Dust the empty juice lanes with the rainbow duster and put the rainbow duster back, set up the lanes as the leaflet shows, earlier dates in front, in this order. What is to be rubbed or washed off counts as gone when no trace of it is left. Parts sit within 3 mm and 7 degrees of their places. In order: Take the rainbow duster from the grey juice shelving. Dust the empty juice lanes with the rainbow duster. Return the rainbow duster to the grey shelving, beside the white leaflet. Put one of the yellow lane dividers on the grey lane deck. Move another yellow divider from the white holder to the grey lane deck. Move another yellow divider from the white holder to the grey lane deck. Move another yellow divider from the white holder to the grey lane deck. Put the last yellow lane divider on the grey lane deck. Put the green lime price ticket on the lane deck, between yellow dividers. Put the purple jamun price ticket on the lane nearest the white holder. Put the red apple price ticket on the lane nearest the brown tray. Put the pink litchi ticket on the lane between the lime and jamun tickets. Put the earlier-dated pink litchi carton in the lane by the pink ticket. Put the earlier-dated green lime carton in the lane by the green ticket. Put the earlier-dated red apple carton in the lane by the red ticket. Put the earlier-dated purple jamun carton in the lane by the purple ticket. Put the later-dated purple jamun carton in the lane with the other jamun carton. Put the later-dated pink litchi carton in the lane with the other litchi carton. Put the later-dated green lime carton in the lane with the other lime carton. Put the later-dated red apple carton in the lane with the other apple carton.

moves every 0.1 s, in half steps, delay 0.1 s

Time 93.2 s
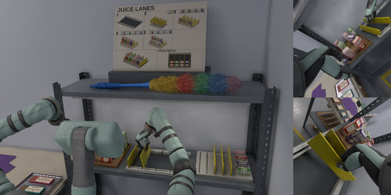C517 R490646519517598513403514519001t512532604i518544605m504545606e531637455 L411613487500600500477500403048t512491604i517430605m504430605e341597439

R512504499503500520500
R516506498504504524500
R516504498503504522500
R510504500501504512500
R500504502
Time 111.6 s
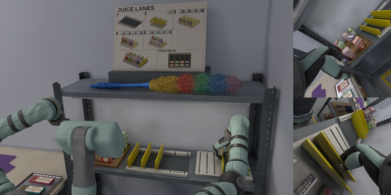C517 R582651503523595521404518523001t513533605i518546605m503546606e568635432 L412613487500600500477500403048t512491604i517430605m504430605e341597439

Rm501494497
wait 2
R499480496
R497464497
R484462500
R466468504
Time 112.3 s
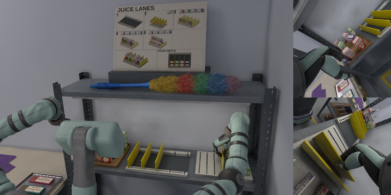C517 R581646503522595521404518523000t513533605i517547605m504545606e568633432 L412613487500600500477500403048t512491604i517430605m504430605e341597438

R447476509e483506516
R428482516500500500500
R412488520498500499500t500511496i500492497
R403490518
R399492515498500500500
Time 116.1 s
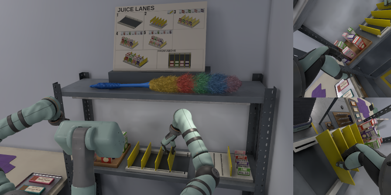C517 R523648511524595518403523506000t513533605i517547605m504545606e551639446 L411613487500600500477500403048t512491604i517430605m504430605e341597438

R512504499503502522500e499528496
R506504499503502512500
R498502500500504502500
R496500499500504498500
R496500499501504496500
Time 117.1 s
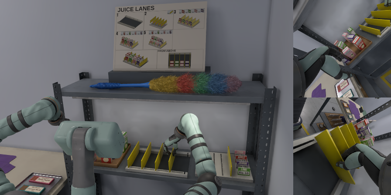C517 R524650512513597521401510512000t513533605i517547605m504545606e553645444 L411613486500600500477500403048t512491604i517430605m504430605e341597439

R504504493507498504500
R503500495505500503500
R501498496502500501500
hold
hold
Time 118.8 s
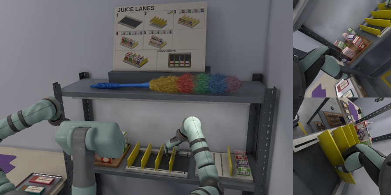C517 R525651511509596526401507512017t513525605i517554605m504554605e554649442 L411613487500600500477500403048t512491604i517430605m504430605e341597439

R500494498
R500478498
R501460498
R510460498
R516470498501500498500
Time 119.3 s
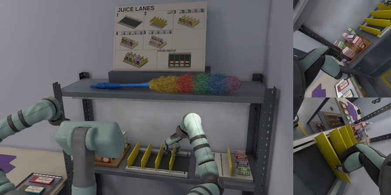C517 R525646511509596526401507512017t513525605i517554605m504554605e554646442 L411613487500600500477500403048t512491604i517430605m504430605e341597439

R524478498501502496500
R534480496499502496500
R549486496499502494500
R565490496500504490500
R583496494499506488500e512484491
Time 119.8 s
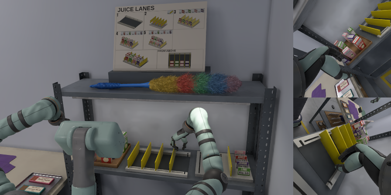C517 R535642511514596525402511513017t513525605i517554605m504554605e557639442 L411613487500600500477500403048t512491604i517430605m504430605e341597439

R595498491499506486500e514484488
R600502488498506484500e516482488
R601502483498506482500e516484488
R600502480496506483500e514482488
R597502476496506483500
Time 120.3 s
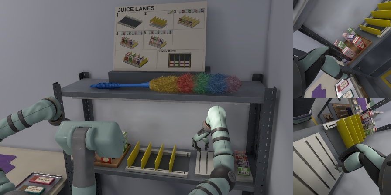C517 R563642508528593522405524518017t513525605i517554605m504554605e563634437 L412613487500600500477500403048t512491604i517430605m504430605e341597439

R596500472496506483500e517474484
R593500469496506484500
R577498471497506486500
R556498478495504489500
R528498487
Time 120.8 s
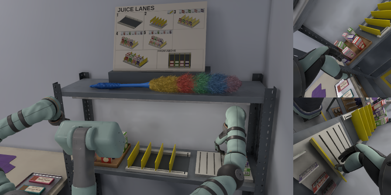C517 R588643501541590517410537522017t513525605i517554605m504554605e568629433 L412612486500600500477500403048t512491604i517430605m504430605e341597438

hold
hold
hold
R499496496
hold
R497504497
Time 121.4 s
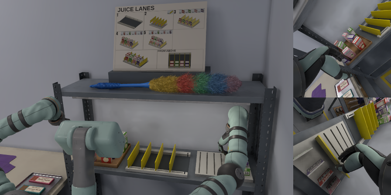C517 R590643500543589516411539522017t513525605i517554605m504554605e568627432 L412613487500600500477500403048t512491604i517430605m504430605e341597438

R497518497
R497528497
R497530497502500500500
R499522496
R499508496
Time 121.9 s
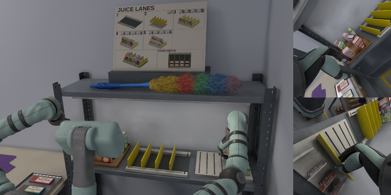C517 R590649501543589516411539522017t513525605i517554605m504554605e569632431 L412613487500600500477500403048t512491604i517430605m504430605e341597438

hold
hold
Rt500506500i500496500m500496500
hold
Rt500506500i500496500m500496500
Rt500506500i500496500m500495500
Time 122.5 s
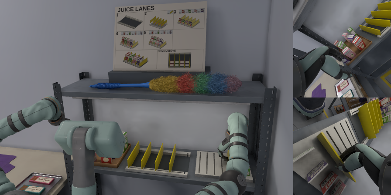C517 R590651500543589516411539522011t513528605i517552605m504552605e569633431 L412613487500600500477500403048t512491604i517430605m504430605e341597438

Rt500505500i500496500
Rt500506500m500495500
Rt500503499i500498500m499500500
Rt501507497i500496498m500498499
Rt501511495i500493497m500497498
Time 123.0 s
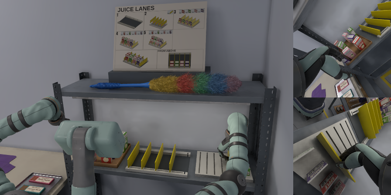C517 R590650501543589516411539522004t513532606i518550606m504548606e569633431 L412613487500600500477500403048t512491604i517430605m504430605e341597438

Ri500492497m500496498
Rm500496498
hold
hold
R499480496
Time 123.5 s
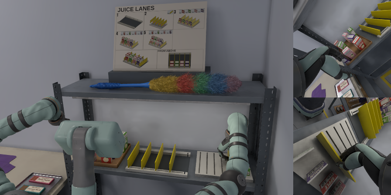C517 R590651501543589516411539522002t513534604i518549605m503548605e569633431 L412613487500600500477500403048t512491604i517430605m504430605e341597438

R495462497
R482462500
R464470505500500502500
R441478510501500506500
R419484516502500510500
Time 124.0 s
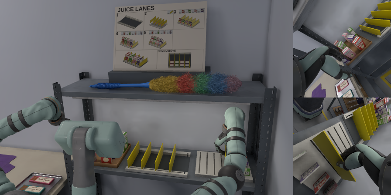C517 R585644502542589516410538522001t513535604i518548605m503548605e568629432 L412613486500600500477500403048t512491604i517430605m504430605e341597438

R405490515503500512500
R399492515501500512500
R396494511499500515500
R395494507499498515500e477516524
R398496504499498513500e475518525
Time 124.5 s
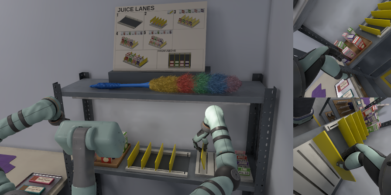C517 R558642506532593517407528522001t513535604i518548605m503548605e566632435 L412613487500600500477500403048t512491604i517430605m504430605e341597439

R408498502499500513500e476516520
R434506500
R460514497499500506500
R483510496
hold
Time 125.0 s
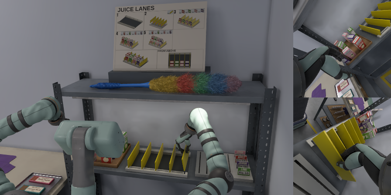C517 R539644507525595516405522522001t513535604i518548605m503548605e561636438 L411613486500600500477500403048t512491604i517430605m504430605e341597438

R500498498
Rt501507497i499493497m500495497
hold
hold
R501494498498494499500
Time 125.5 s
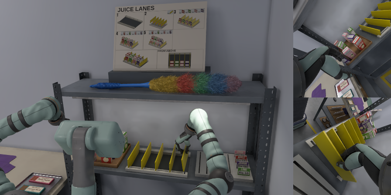C517 R539645507525595516405521522001t513534604i518548605m503547604e561637438 L412613487500600500477500403048t512491604i517430605m504430605e341597438

R503490497495490497500
R501494498
R499502496498498499500
R499504496
R500504498
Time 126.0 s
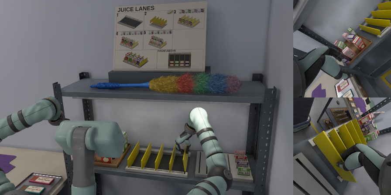C517 R539645507526596514404523517001t513534604i518548605m503547604e561635439 L412613487500600500477500403048t512491604i517430605m504430605e341597438

R500504498500498500500
R497504497500496500500
R497502497
R498502499500498502500
R504504499501500512500
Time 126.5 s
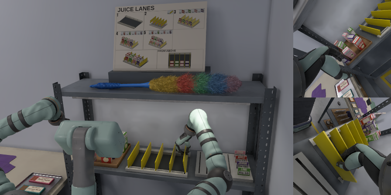C517 R539647507525596515404523515001t513534604i518548605m503547604e560636439 L412613487500600500477500403048t512491604i517430605m504430605e341597438

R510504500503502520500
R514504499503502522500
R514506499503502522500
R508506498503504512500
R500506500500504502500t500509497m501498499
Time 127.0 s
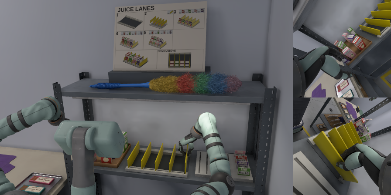C517 R541648507508598517402505516000t513533604i518547604m503546603e562640437 L411612486500600500477500403048t512491604i517430605m504430605e341597438

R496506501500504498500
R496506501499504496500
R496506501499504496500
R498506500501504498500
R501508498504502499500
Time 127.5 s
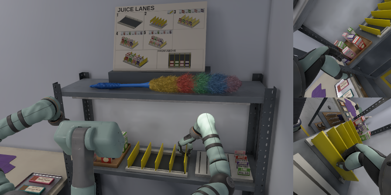C517 R540649508510598517402507520001t513534604i517547604m504547604e562641437 L411613486500600500477500403048t512491604i517430605m504430605e341597439

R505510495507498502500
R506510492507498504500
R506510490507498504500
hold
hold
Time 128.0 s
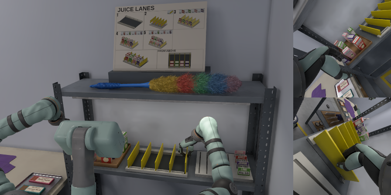C517 R541650507507597523402503520001t511534604i517547604m504547604e564645434 L411613487500600500477500403048t512491604i517430605m504430605e341597439

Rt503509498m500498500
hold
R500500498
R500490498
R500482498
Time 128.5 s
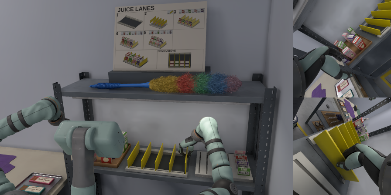C517 R541650507507597523402503520001t512533604i517547604m504547604e564645434 L411613487500600500477500403048t512491604i517430605m504430605e341597439

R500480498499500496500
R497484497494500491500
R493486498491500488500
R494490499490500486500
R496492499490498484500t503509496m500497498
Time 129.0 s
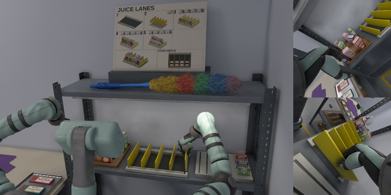C517 R541646507514597518402511519001t512534604i517547604m504547605e563640436 L412612486500600500477500403048t512491604i517430605m504430605e341597438

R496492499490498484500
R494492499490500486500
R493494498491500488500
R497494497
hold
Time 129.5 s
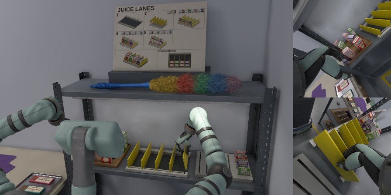C517 R540646507527596509405525517001t513534604i518547604m504547604e560633440 L411613487500600500477500403048t512491604i517430605m504430605e341597438

hold
hold
R500502498502500501500
R499506496503500503500
R499508496503500505500
R501508496503500505500
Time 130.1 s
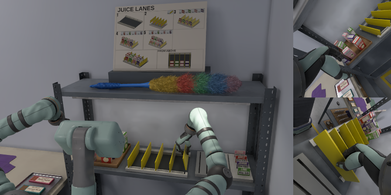C517 R540646507526596510404524517001t513533604i518547604m504547604e561634439 L411613487500600500477500403048t512491604i517430605m504430605e341597438

R499506496
R498504499500498500500e490512509
R496504499500496500500
R498504499500496502500
R503502497500500510500
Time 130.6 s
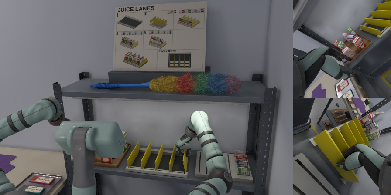C517 R539649507523597512404521516001t513533604i518547604m504547604e561638439 L411613487500600500477500403048t512491604i517430605m504430605e341597439

R510504498503502520500
R512506499504502524500
R510504500503504522500
R504502499
R498502499500504502500
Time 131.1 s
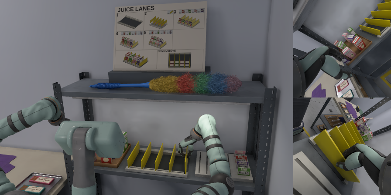C517 R541651507507599514402504517001t513534604i518547604m504547604e562642437 L412613486500600500477500403048t512491604i517430605m504430605e341597439

R494500499501504498500
R496500499501504498500
R496500501500504498500
R496502501500504498500
R499502496504502499500
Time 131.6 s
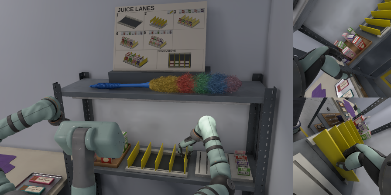C517 R540652508508599514402505521001t513534604i518547604m504547604e562643437 L411613486500600500477500403048t512491604i517430605m504430605e341597439

R502502493507498502500
R504502493509498504500
R502502493509498504500
R502500493505498503500
hold
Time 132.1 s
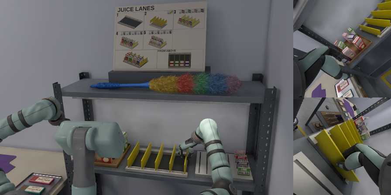C517 R541653507506598520402502521001t513534604i518547604m504547604e564647434 L412613487500600500477500403048t512491604i517430605m504430605e341597439

hold
hold
hold
Rt501505499i500497499m500499500
Rt501500500i500499500m500499500
Rt500499500i500501500m500501500
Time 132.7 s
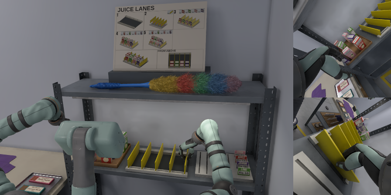C517 R541653507505598521402501520001t513533604i518547604m504547604e564647434 L411613487500600500477500403048t512491604i517430605m504430605e341597439

Rt500498500i500502500m500502500
Rt500498500i500503500m500503500
Rt500497500i500503500m500503500
Rt500497500i500503500m500503500
Rt500495500m500503500
Ri500502501m500503501
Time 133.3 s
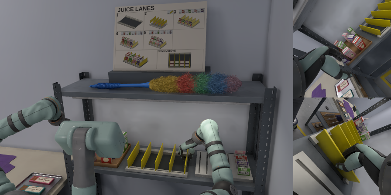C517 R541653507505598521402501520009t513529604i518551605m504551604e564647434 L412613487500600500477500403048t512491604i517430605m504430605e341597439

Ri500502501
R498486499t500498500
R498464499i500501500
R499454496502502500500
R500456492504506499500
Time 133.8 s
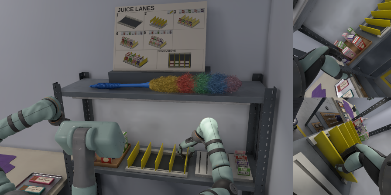C517 R541650507505598521402501520015t513525604i518553605m504553605e564645435 L412613487500600500477500403048t512491604i517430605m504430605e341597439

R506464490508512498500
R514472488509516496500
R521482486509520496500
R531490484511526493500e515518478
R541496482513530493500
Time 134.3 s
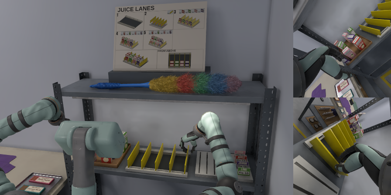C517 R544642505511596526405502533016t513525604i518554605m504553605e568642431 L412613487500600500477500403048t512491604i517430605m504430605e341597439

R545500483511534493500
R547502482511536493500
R547504482511534493500
R548504484509534494500
R548504484507536494500
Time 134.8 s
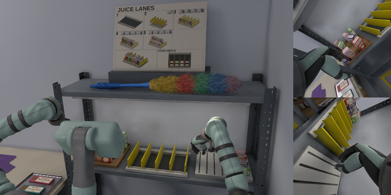C517 R557642501527591531421503561016t513525604i518554605m504553605e574648421 L412613487500600500477500403048t512491604i517430605m504430605e341597439

R548504484507538494500e510514475
R547504482507536494500e507514478
R547502482505536495500e509508477
R547500482505538497500
R545502481505538497500
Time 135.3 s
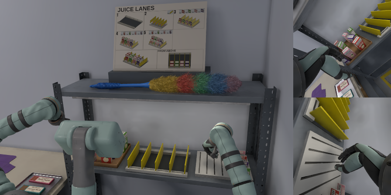C517 R571644496541588524447501585016t513525604i518554605m504553605e578650412 L412612487500600500477500403048t512491604i517430605m504430605e341597438

R544500479503536497500
R546498476501536498500
R543498475502538500500
R541496473502538500500e505494488
R542496471500538500500e506492490
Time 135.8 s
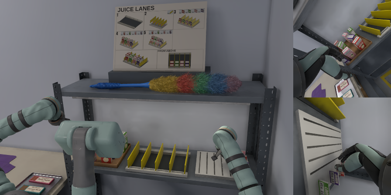C517 R585645490548587511481498598016t513525604i518554605m504553605e581649405 L412613487500600500477500403048t512491604i517430605m504430605e341597439

R541496467499538502500e507488488
R541496465499538502500
R535496467499534502500
R528498472499526502500
R518498481498516500500
